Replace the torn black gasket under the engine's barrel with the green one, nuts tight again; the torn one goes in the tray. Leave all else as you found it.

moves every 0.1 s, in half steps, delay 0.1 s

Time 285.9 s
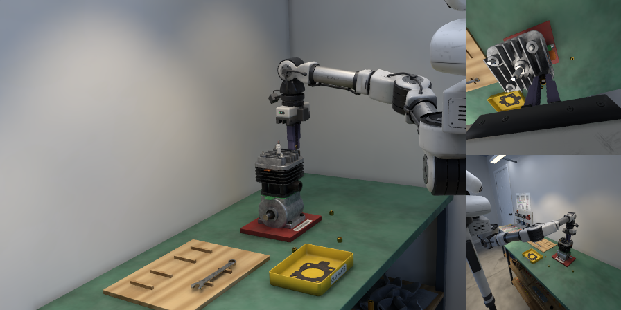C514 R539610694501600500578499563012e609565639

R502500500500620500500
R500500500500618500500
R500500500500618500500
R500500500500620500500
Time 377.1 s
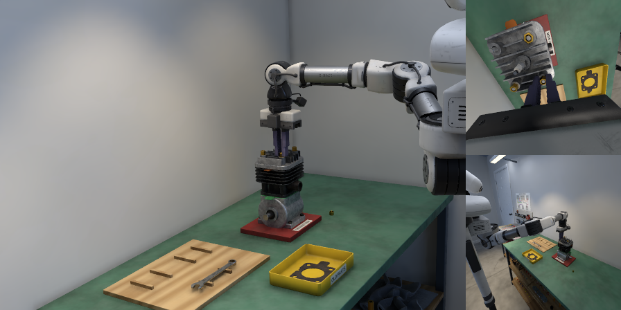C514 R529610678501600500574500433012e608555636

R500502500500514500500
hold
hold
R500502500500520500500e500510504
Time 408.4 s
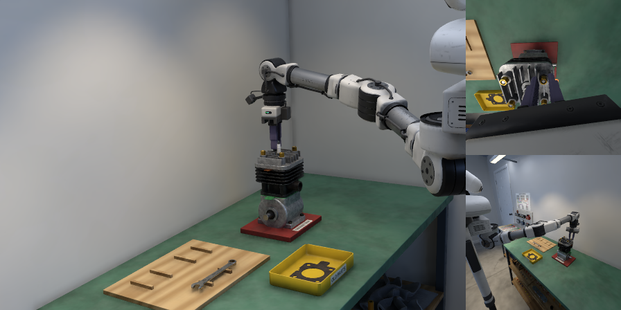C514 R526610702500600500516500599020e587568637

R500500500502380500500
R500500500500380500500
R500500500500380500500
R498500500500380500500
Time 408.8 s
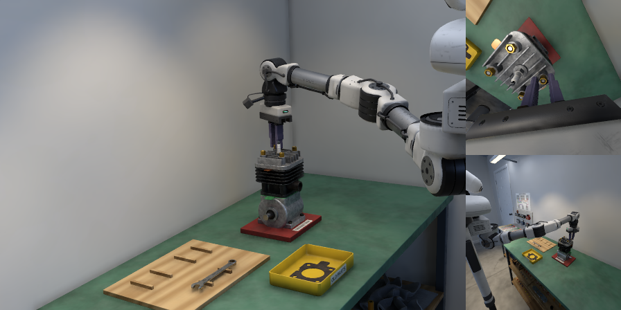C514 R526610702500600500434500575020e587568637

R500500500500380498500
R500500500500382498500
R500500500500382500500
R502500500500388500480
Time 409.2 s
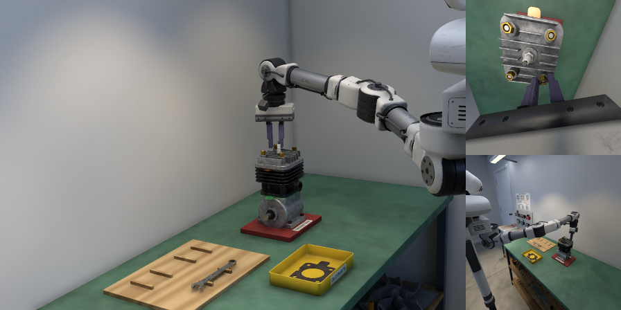C514 R526610702501600500400501499020e586569637

R502500500500428500500
hold
R500500500500496500500
hold
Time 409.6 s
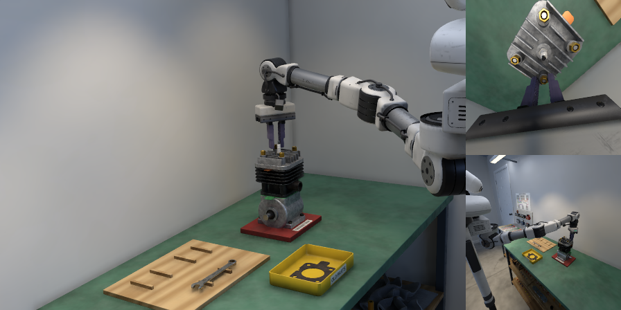C514 R527610702501600500406501467020e587569638

R500500500
hold
hold
R500500500500508500500
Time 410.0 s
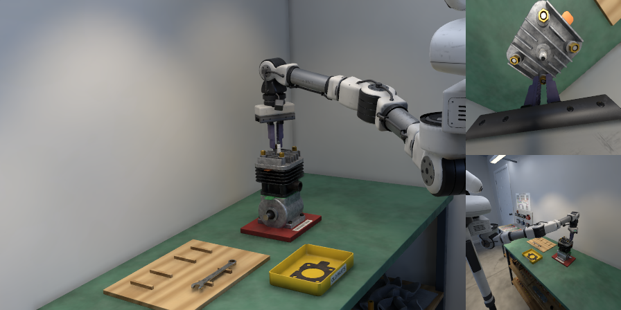C514 R526610702501600500406501467012e587569637

R500500500500546500500
R500500500500588500500
R502500500500610500500
R502500500500614500500
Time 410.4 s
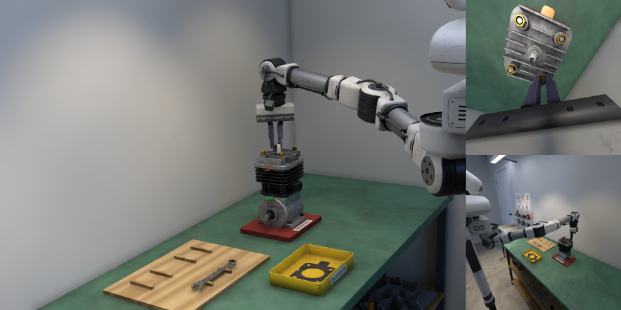C514 R526610702501600500402501519012e587568637

R500500500500614500500
R500500500500614500500
R500500500500614500500
R500500500500614500500
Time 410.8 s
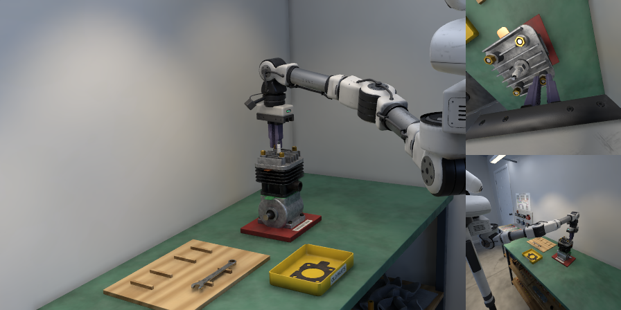C514 R526610702501600500448500586012e587568637

R500500500500614500500
R500500500500614502500
R500500500500614502500
R500500500500614500500
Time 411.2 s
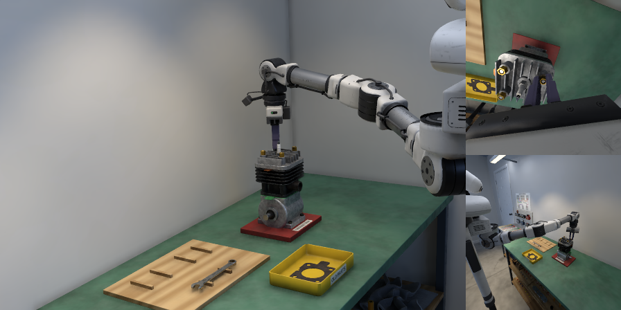C514 R526610702501600500529500596012e587567637

R500500500500614500500
R500500500500614500500
R500500502500614500500
R500500502500614500500
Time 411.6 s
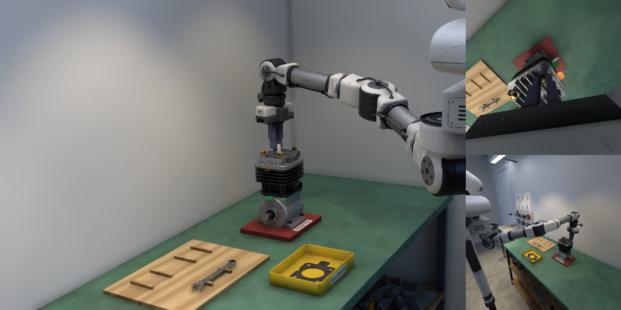C514 R526610702501600500590499543012e587567637

R500500502500614500500
R500500500500614502500
R500500500500614502500
R500500502500606500500
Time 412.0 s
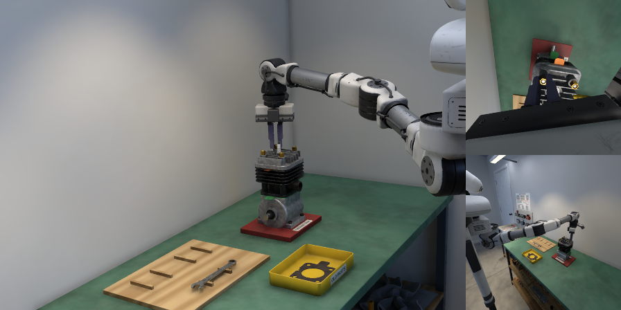C514 R526610702501600500593500462012e587566637

R500500502500568500500
R500500502500526500500
hold
hold
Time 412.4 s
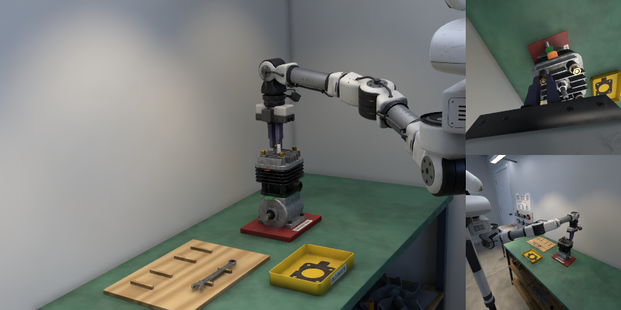C514 R526610702501600500577499436012e587566637

R502500500500540500500
R502500500500578500500
R502500502500578500500
R502500502500560500500
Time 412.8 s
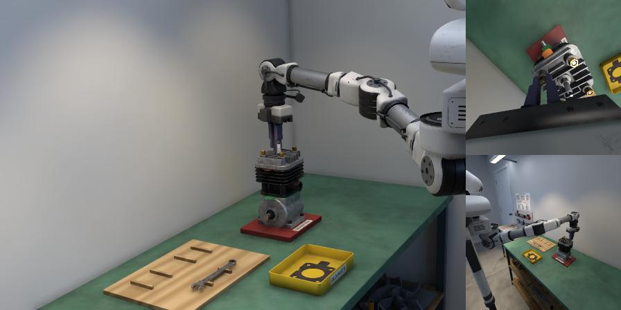C514 R526610702501600500547500411012e587565637

R500500500500536500500
hold
R500500500
hold
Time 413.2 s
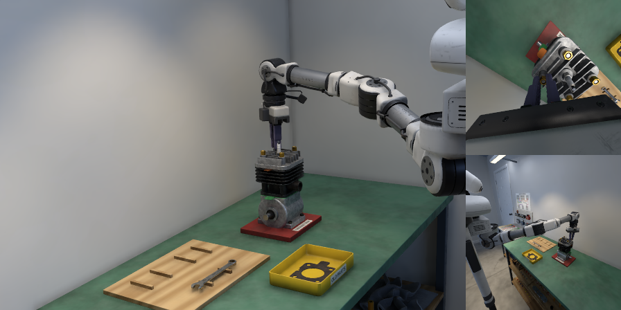C514 R526610702501600500533500406012e587565637

R500500500500506500500
R500500500500522500500
R500500500500538500500
R500500500500548500500
R500500500500546500500
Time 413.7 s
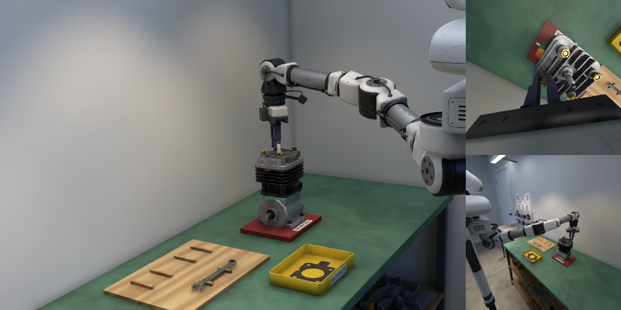C514 R526610702501600500516500401013e587565637

R500500500500530500500
hold
hold
R500500500500502500510
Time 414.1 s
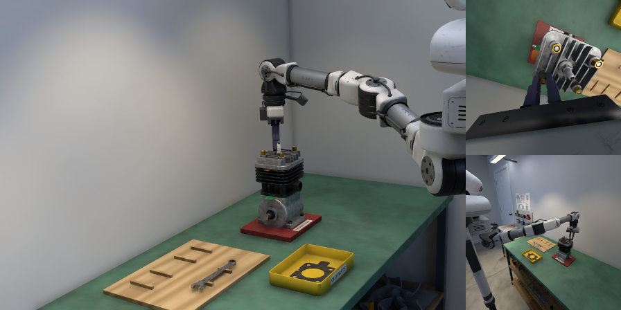C514 R526610702501600500498500400014e587565637

R500500500500500500506
hold
hold
R500496500500498500500
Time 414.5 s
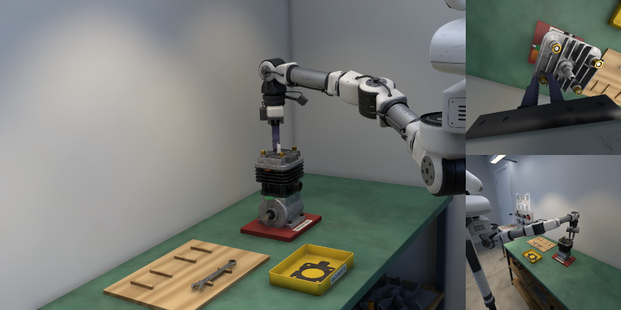C514 R526610702501600500498500400020e587565637

R500472500500482502500
R498446496500462502510
R485440469500440500500
R471452436502424500500
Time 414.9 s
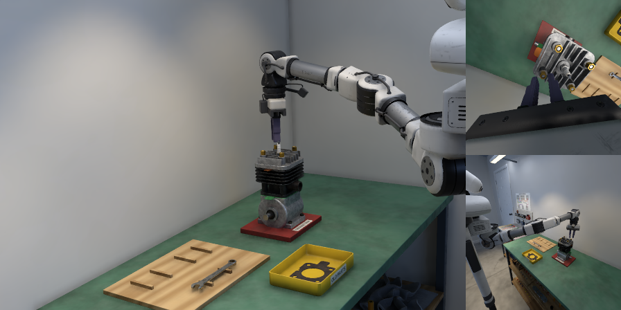C514 R525601700500600500524500403020e586561635

R460474407502416500500e543482504
R455490389500414500500
R450500382500414500500
R448502380500416500500
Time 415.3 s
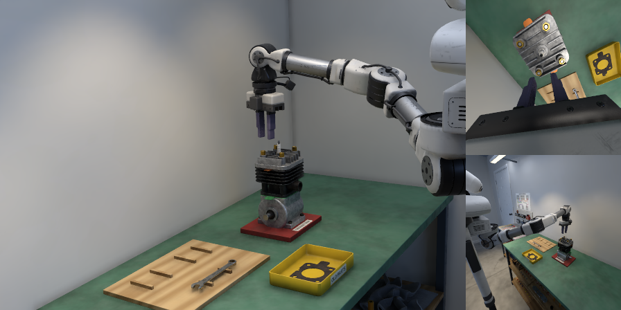C514 R516598678500600501576501435030e594558636

R448502380498416500500
R446500382498416500500
R446500382500416500500
R448502382500416500500
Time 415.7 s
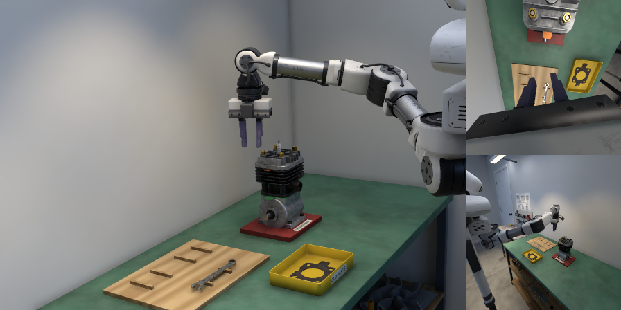C514 R504598653500600501600501492030e591557635

R450502382498416500500
R450500382498416500500
R448500382500416500500
R448502384500416500500
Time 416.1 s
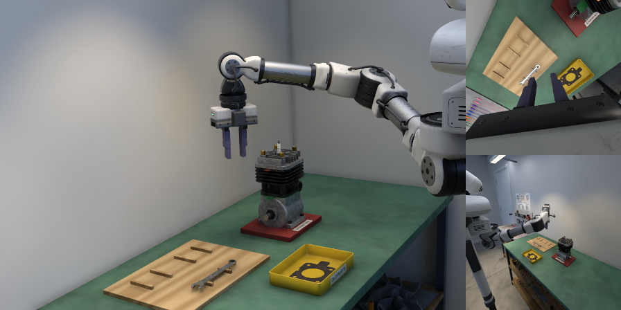C514 R493598628499600500586500551030e582558633

R451510392500416500500
R458520401498416500500
R463534415498416500500
R468548428500416500500
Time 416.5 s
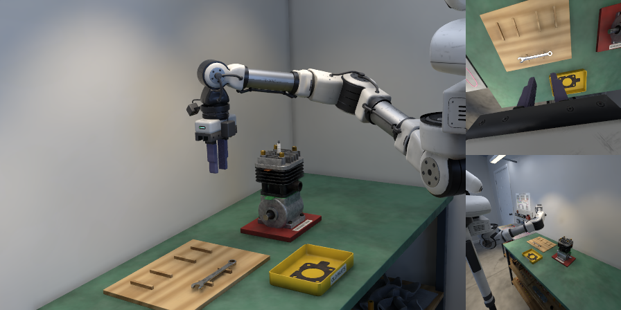C514 R484602607500600500540500592030e569562629

R475566446500416500500
R483582459500416500500
R490600475500416500500
R493612485500416502500
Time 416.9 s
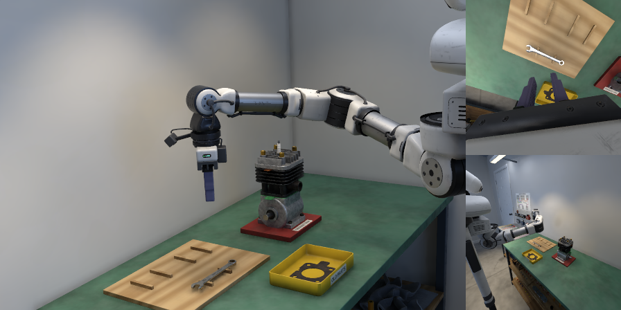C514 R480619598501600500479500598030e563572629

R498620494498414502500
R500624500500416500500
R500620502500424500500
R498604500500434500500
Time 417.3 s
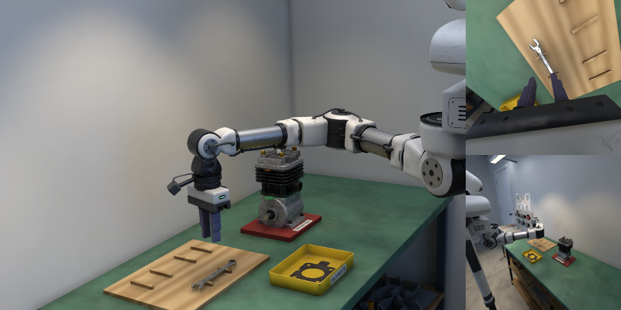C514 R479645597501600500427501569030e562586630

R500564500500460500500
hold
R500500500500498502500
hold
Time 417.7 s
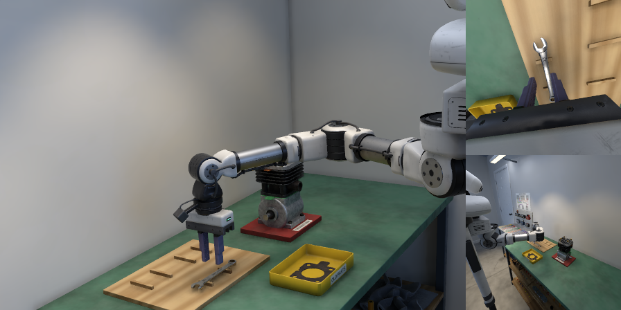C514 R479653597501600500416501554030e562590630

hold
hold
hold
R496514502e498514498
R492530505
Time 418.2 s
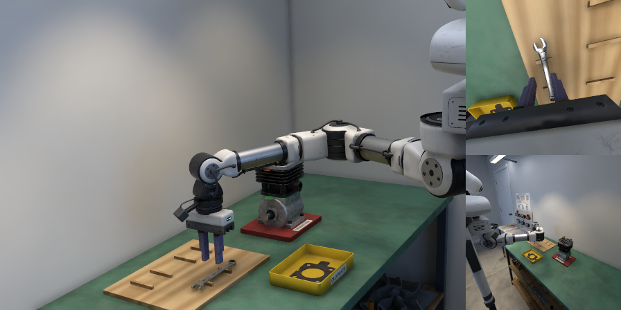C514 R479654597500600500416500555030e562591630

R492542505500502498500
R492544503
R494538501
R498528500
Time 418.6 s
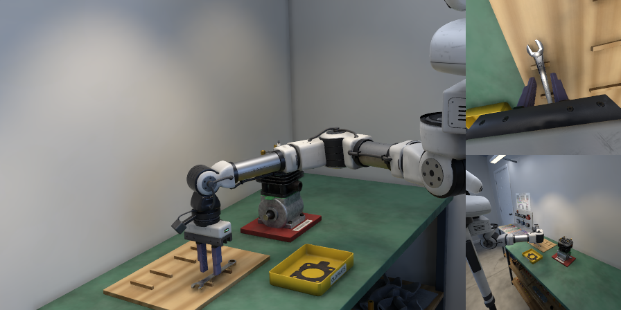C514 R477663598501600500417501555030e561596629

R500516500
R500510500
hold
hold
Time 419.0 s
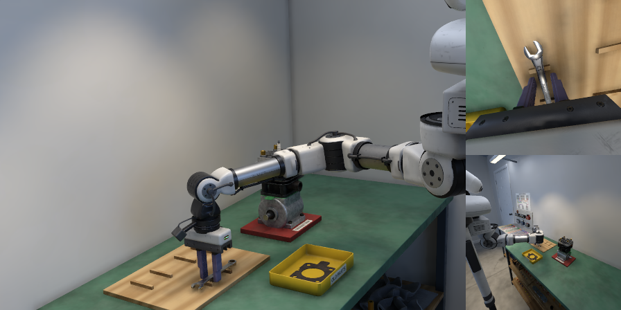C514 R477665598501600500417501555030e561597629

R500500500500500502470
hold
R500500500500500500500
hold
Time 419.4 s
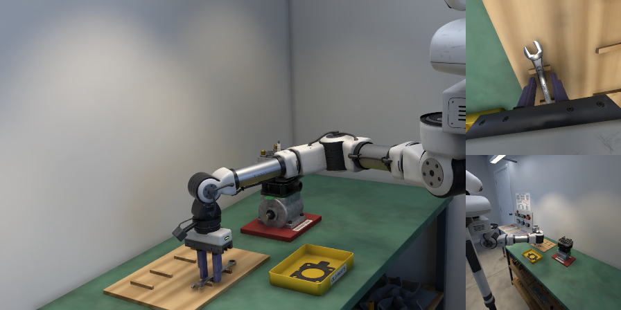C514 R477665598501600500417500555029e561597629

hold
hold
hold
hold
R500482500
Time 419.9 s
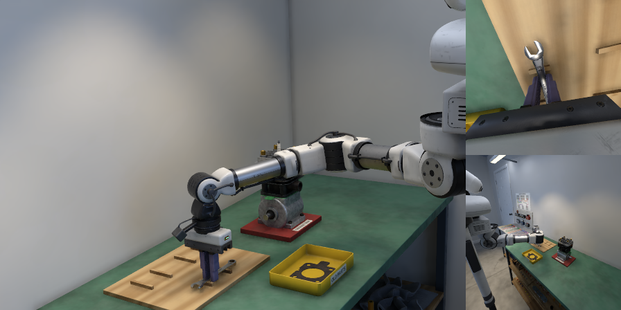C514 R477665598501600500417501555013e561597629

R502460500
R502426500502504500500
R504398498502508498500
R504378496502510498500
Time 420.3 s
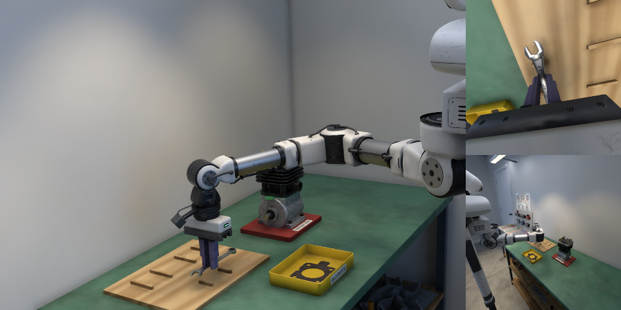C514 R478651598501600501418500558013e561589630

R506372496502510498500
R506372498502512500500e498440494
R508376499502512500500
R513386509502512498500
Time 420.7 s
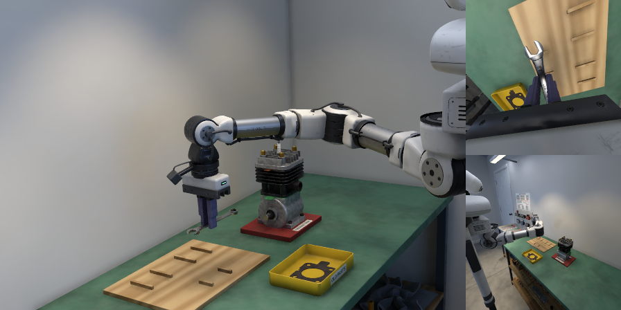C514 R479624597501600502423500564013e561576629

R520398518504512498500e519418492
R529414534504512498500e532424497
R538428545504512498500e541446505
R545446558502512498500
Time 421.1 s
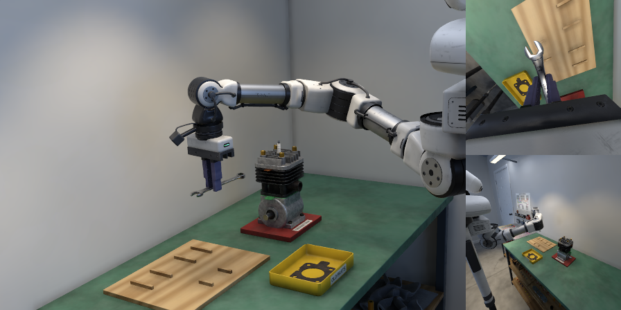C514 R485605603503600504429499571013e567562628

R552460572502510498500
R561476585502510498500
R570488594502512498500
R573496600502512498500
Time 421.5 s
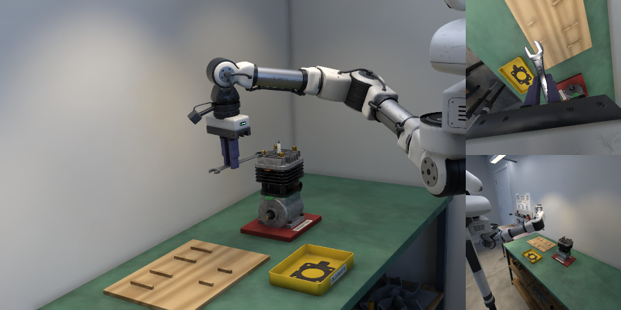C514 R498599621505600505435499576013e582559633

R573498602504512498500
R573498604504512498500
R575498604504512498500
R575498604504512498500
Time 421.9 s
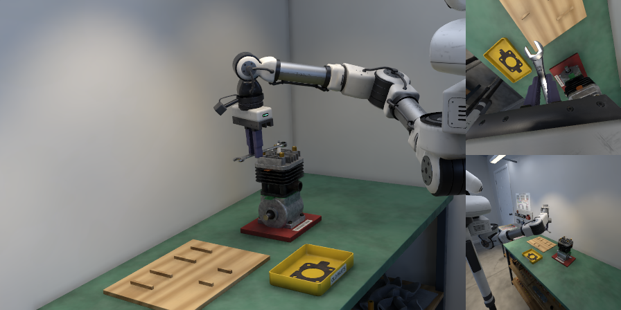C514 R514599642506600507442498582013e598560637

R573498602502512498500
R573498602502512498500
R573498602504512498500
R573498602504512498500
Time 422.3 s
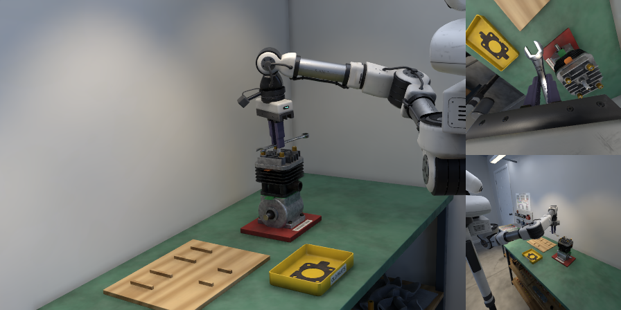C514 R529598664508599507450498586013e609561638

R573498602504510498500
R571502600502510498500
R564508591504512498500
R543526557504512498500
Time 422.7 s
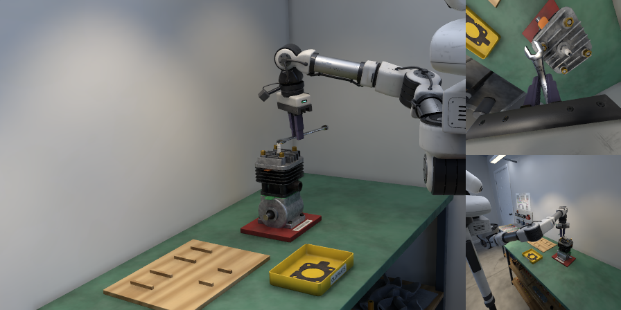C514 R544599685510599508457497590013e615562638

R518540519502508498500
R502530500
R498512498
hold
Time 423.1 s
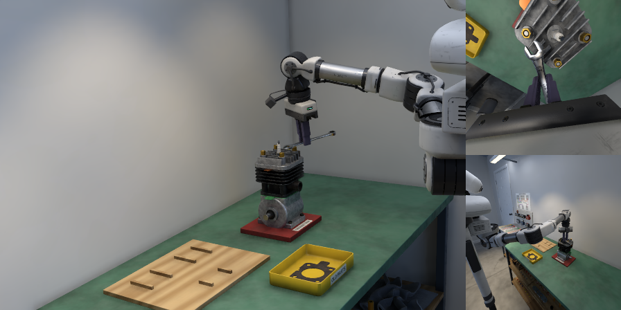C514 R547605687512599508460497592013e616564638

hold
R496508502500496500500
R492516503500492500500
R490518501500492500500
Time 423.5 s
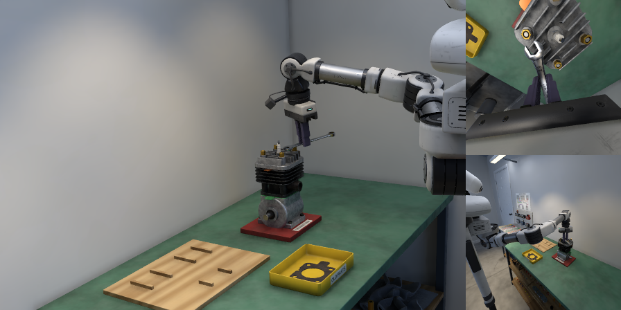C514 R546607688512599509458497591013e616565638

R490514497500494500500
R492506495
R491502493
R491500493
